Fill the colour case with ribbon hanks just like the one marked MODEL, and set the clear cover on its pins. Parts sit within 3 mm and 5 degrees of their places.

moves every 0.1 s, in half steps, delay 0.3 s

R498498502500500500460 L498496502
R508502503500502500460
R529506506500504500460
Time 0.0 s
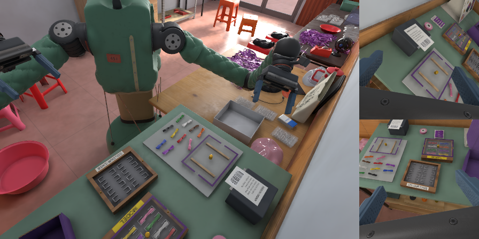C547 R412582351573556462462488408110e294649374 L582607365471553420405476518110e615669493

R555516507503514504500
R580528507505532507460
R592534508507546509460e595458426
R592538508509554509500e616452421
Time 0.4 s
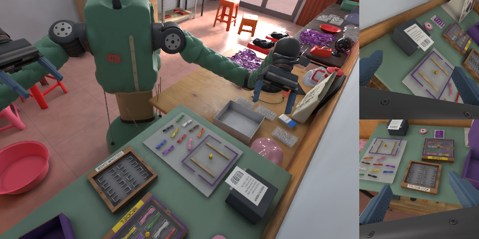C547 R415583351573556461460488409090e296649372 L582607365471553420405476518110e615669493

R586540508509556509500e619444427
R582542511511556509500e604412437
R581544513513554506500e588388450
R581548513515556504500e589380457
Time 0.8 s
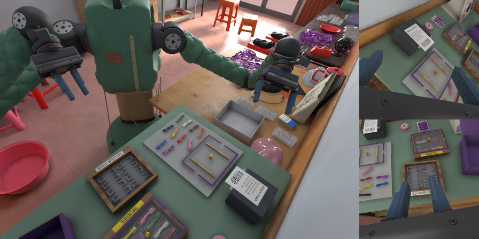C547 R437593352550565442431490428030e315639357 L582607365471553420405476518110e615669493

R578554511517556504500e598390466 Le500498498
R579558513516556502500e602386476
R573560514516556498500e597392487
R569562515516554496500e598414493
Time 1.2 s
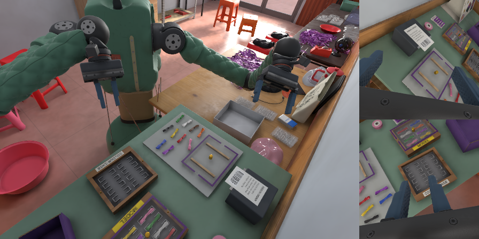C547 R456604354520573434408492463030e337616345 L582607365471553420405476518110e616669493

R567568515515554494500e598434497
R563574516513554492500e597442503
R559578516513556492500e590446506
R553582515513556490500e582452509
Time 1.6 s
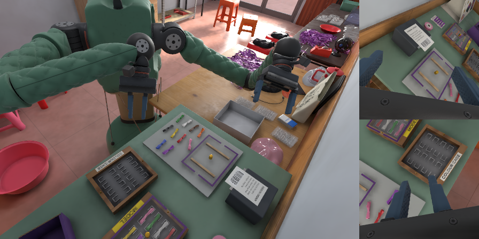C547 R473619357494580440400494503030e359592341 L582607365471553420405476518110e616669493

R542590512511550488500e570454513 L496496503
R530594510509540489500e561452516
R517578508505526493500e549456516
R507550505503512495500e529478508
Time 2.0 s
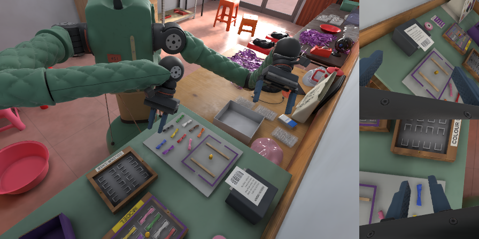C547 R485637359476586455410498544030e378579343 L582607365471553420405476518110e616669493

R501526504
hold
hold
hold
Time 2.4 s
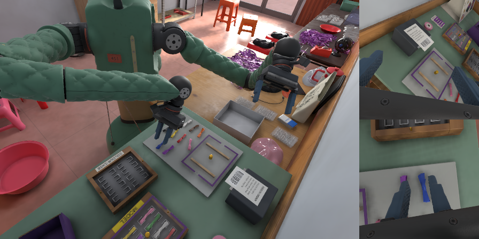C547 R489653360472588462419500558030e388570346 L582607365471553420405476518110e616669493

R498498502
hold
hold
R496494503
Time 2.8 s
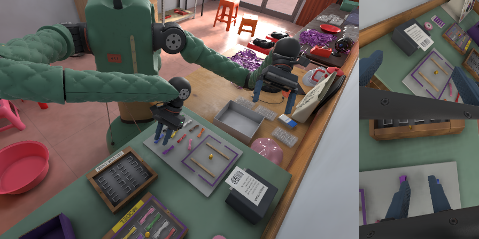C547 R489653360473588462419500558030e388570346 L582607365471553420405476518110e616669493

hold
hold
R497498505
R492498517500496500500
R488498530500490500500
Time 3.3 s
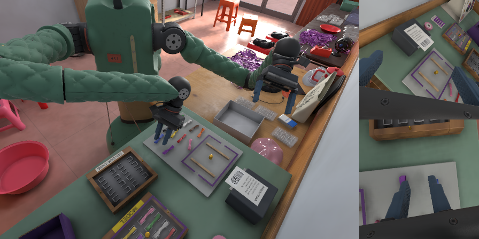C547 R489653361473588462419500558030e387570346 L582607365471553420405476518110e616669493

R487496534500490498500
R486496530500494498500
R491498519
hold
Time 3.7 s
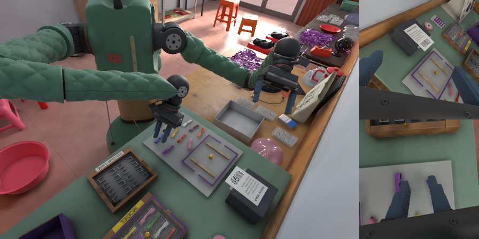C547 R488653364474588461417500555030e387570346 L582607365471553420405476518110e616669493

hold
hold
R501508506500498500496
R501520508
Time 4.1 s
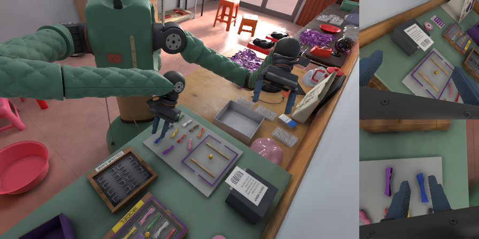C547 R486653368476589460415501553030e386570346 L582607365471553420405476518110e616669493

R501522506
R498520502
R498516502
R498512502
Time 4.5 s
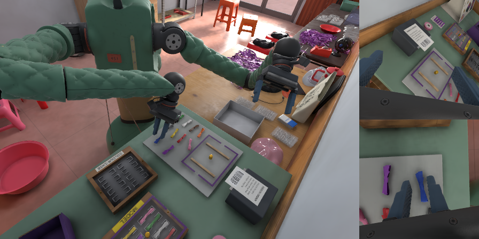C547 R486655369476589460415500552026e387571345 L582607365471553420405476518110e616669493

R498506502
hold
hold
R498498500500500500474
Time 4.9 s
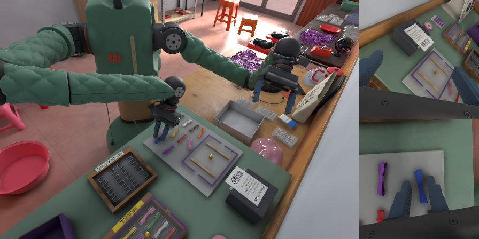C547 R487660369476589460415500552026e388574345 L582607365471553420405476518110e616669493

hold
hold
hold
hold
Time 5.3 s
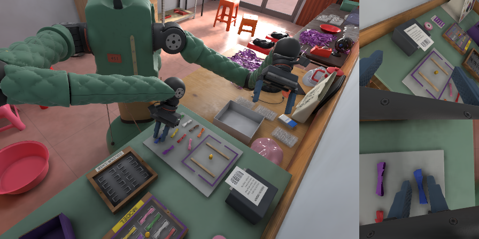C547 R487660369476589460415500552026e388574345 L582607365471553420405476518110e616669493

hold
R498478502
R495458495500502500500
R479448463500504500500
R462448429500508500500e440478502
R453458406500512500500e436484503
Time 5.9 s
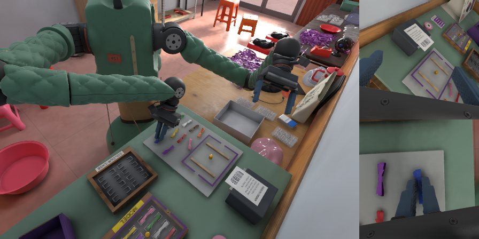C547 R487660369476589460415500552011e388573345 L582607365471553420405476518110e616669493

R450474398500512500500e437498501
R449484392500514500500
R447492392498514500500
R447498392498514500500
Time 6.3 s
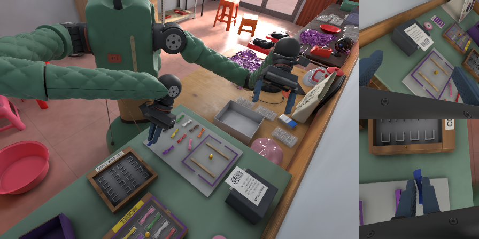C547 R480649355474589462418500557011e376568346 L581607365471553420405476518110e616669493

R447504392498514500500
R452514404500512500500
R458522417500510500500e483520496
R472522445e491520495
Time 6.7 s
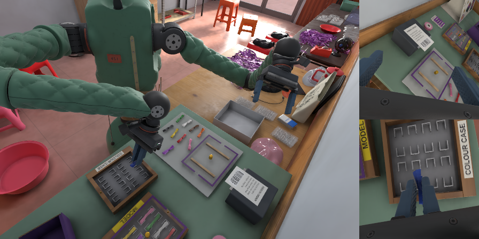C547 R469647331470589465424500565011e362570346 L582607365471553420405476518110e616669493

R486520474e501520494
R495512493
hold
hold
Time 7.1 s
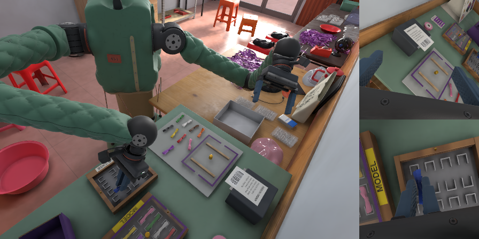C547 R460652313467589468429499571011e356573345 L582607365471553420405476518110e616669493

hold
R498498502
R498500502
R498504500
R498508498
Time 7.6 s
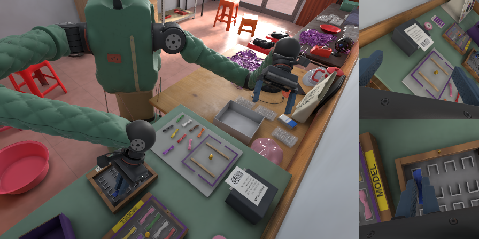C547 R460654311467589468429500571011e356574345 L582607365471553420405476518110e615669493

R498508498
R498508498
R500508498
R500508500
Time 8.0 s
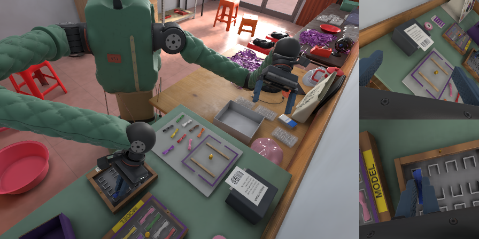C547 R460655311467589468429499571011e356575345 L582607365471553420405476518110e615669493

R498508502
R496508503
R498504500
R498502500500500500510
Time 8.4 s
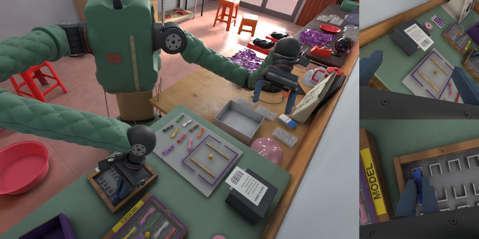C547 R460658311467589468429499571011e356577345 L582607365471553420405476518110e615669493

R498500502500500500507
hold
hold
hold
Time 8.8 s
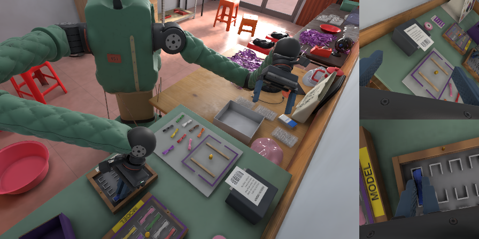C547 R460659310467589468429499570016e356578344 L582607365471553420405476518110e615669493

hold
R498476502
R505456509
R535448538498498498500
R568454567498494500508
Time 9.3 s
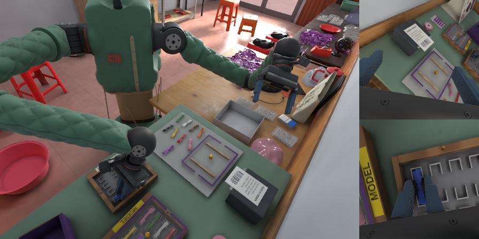C547 R460659311467589468429499570018e356578344 L582607365471553420405476518110e615669493

R584466583500492502500e585480498
R589478587500490500500e593488499
R589484591500488500500e595494501
R589488591500488500500e597500503
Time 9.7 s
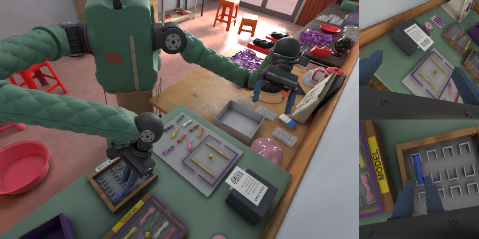C547 R468650318468588466428500569018e362573345 L582607365471553420405476518110e615669493

R591492590500490500500e602500506
R589496589500490500500
R589498589500488500500
R589502589500488500500
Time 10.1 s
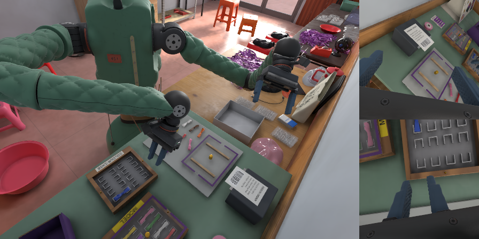C547 R488647337470588463422500563026e381569346 L582607365471553420405476518110e616669493

R589506589500488500500
R587508587500490498500
R582514584500490498500
R573520573500492500500
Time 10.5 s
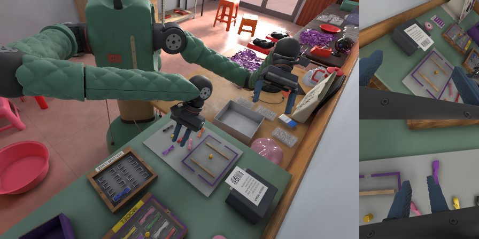C547 R508647357473588461417499556026e404569349 L582607365471553420405476518110e616669493

R549522550
R526520529500498498500
R508510511
R499502504
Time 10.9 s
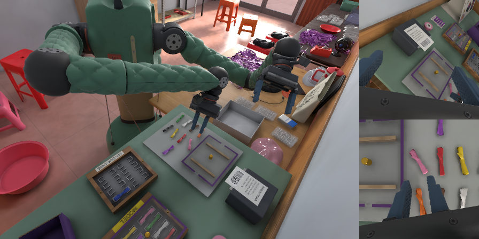C547 R527651375476588459413499550026e425572355 L582607365471553420405476518110e616668493

hold
hold
R498512502
R500526502500502500500
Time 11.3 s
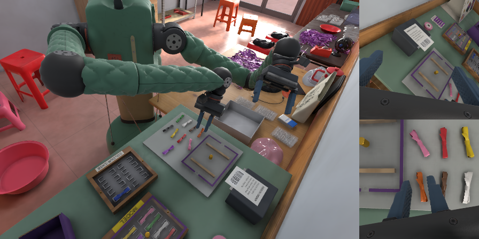C547 R530654378477588459413500549026e429574356 L581607365471553420405476518110e616668493

R500526502
R498518502
R498510502
R498504502500500500474
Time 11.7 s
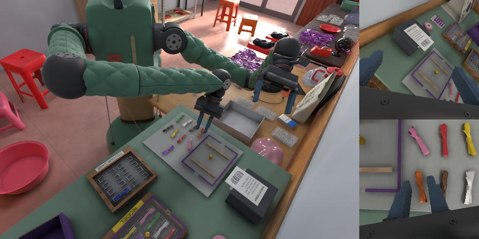C547 R531657378476588459413500550026e430576356 L582607365471553420405476518110e616668493

hold
hold
hold
R498494500
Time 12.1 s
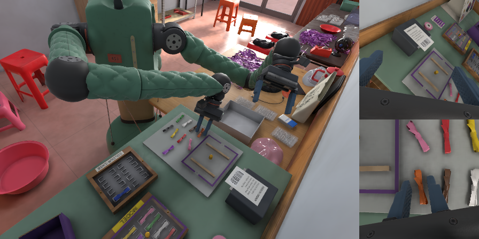C547 R531660378476588459413500550026e431577356 L582607365471553420405476518110e616668493

R496476501
R489458493
R457450468500502500500
R423454440500506500500
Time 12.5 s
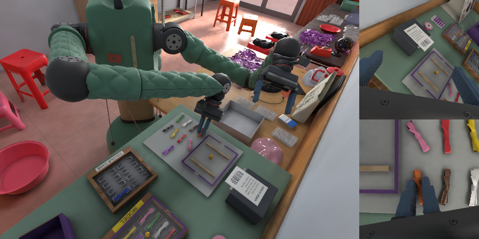C547 R531660378476588459413500550011e431577356 L582607365471553420405476518110e616668493

R405466424500510500500
R398478421500510500500
R398486421500510500500
R403488423500512500500
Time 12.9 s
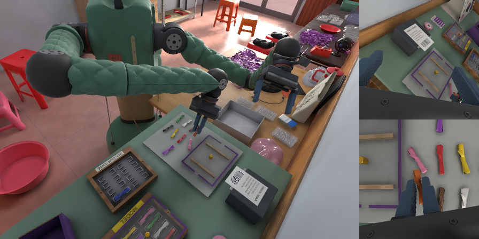C547 R522651371476588459414500552011e419572353 L582607365471553420405476518110e616668493

R400490419498512502500
R400494421498510502500e410496490
R398498419500512500500
R398500421500512500500
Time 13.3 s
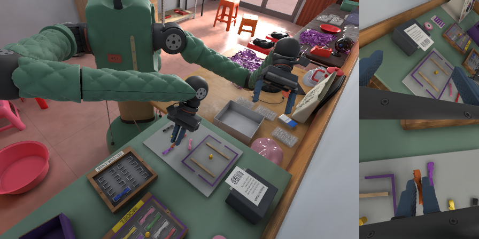C547 R500648353473588462419500558011e395570347 L582607365471553420405476518110e616669493

R398506421500510500500
R403510423500510500500
R407516426500510500500
R418520435498508500500e440518502
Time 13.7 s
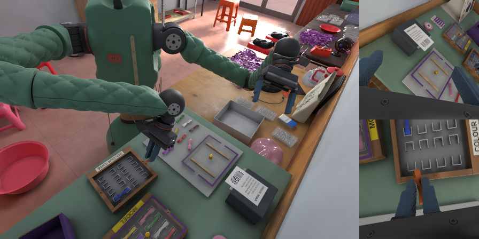C547 R478648335469588464424500565011e372569345 L582607365471553420405476518110e616669493

R443520455e464514501
R471518478e486516498
R487510492e502510498
Re508508497
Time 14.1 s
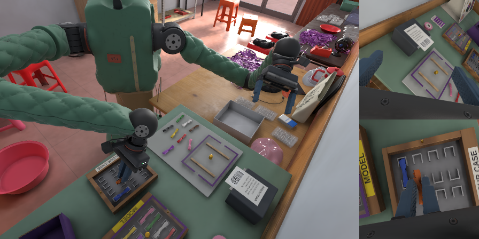C547 R458652319467588466429500570011e354573346 L581607365471553420405476518110e615669493

hold
hold
R498498502
R498502502
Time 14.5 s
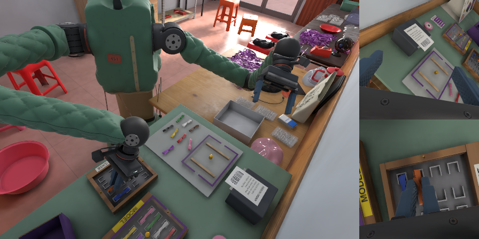C547 R454655316466588466429500570011e351574346 L582607365471553420405476518110e615669493

R498506502
R498510502
R498510502
R498508502
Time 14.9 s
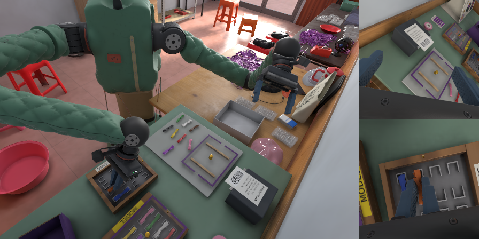C547 R454656316466588466429500570011e351574346 L582607365471553420405476518110e615669493

R498508502
R498506502
R498502500500500500510
R498498500500502500507
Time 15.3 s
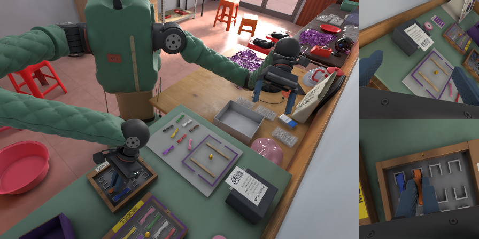C547 R454658316466588466429500570011e351575346 L582607365471553420405476518110e615669493

hold
hold
hold
hold
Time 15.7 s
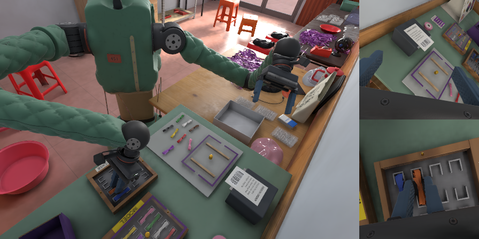C547 R454659316466588466430500571018e351576345 L582607365471553420405476518110e615669493

R501474504
R508452511
R537444537
R568450567500500500508e570476496
R589462587e592480495
R593480592502502500500e602490496
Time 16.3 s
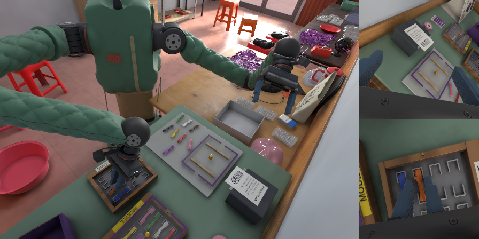C547 R455654317466588466430500571018e352574346 L582607365471553420405476518110e615669493

R591494592e606504495
R591502590502502498500e609500501
R587514587e615476514
R575522578e609482517
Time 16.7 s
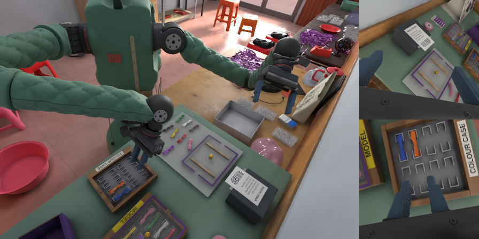C547 R473647334466588467430500571026e369568346 L582607365471553420405476518110e615669493

R551524551e576508508
R524528527
R506516511
hold
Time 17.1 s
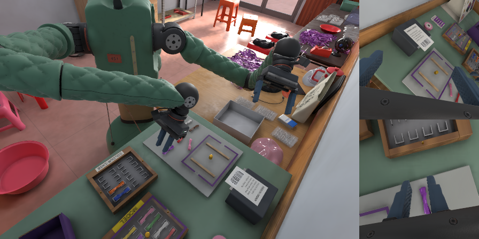C547 R491649350466588468431500572026e392564348 L582607365471553420405476518110e616669493

hold
hold
hold
R498498500
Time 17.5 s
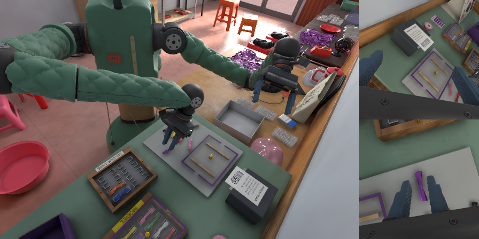C547 R496654356466589468431500572026e396566348 L581607365471553420405476518110e616668493

hold
R498498498
hold
hold
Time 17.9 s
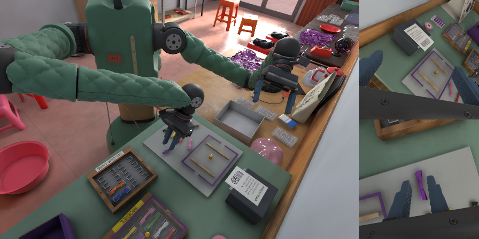C547 R496654356466589468431500572026e397566348 L582607365471553420405476518110e616669493

R498496502
hold
R498504502
R498518502
R500526500
R500524500
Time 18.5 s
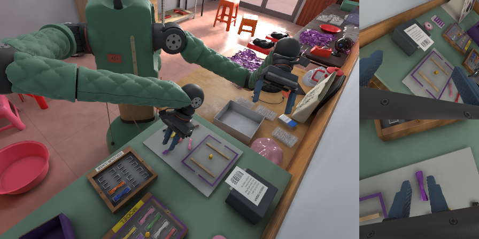C547 R496654355467589468431500572026e396566348 L582607365471553420405476518110e616669493

R498516502
R496506503
R498500502500500500474
R498498502
